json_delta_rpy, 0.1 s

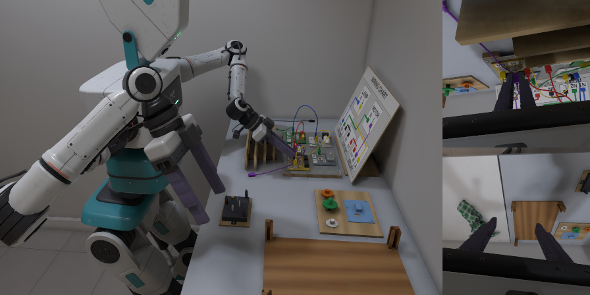R 344 -395 277, 43 -6 -90, 13 99 0, 89. L 502 208 61, 75 4 -66, -5 100 0, 12. Base. Camera 489 -945 699, -18 86 -47, 98 18 -5

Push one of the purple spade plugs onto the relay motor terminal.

{"left": {"grip": 0.00}}
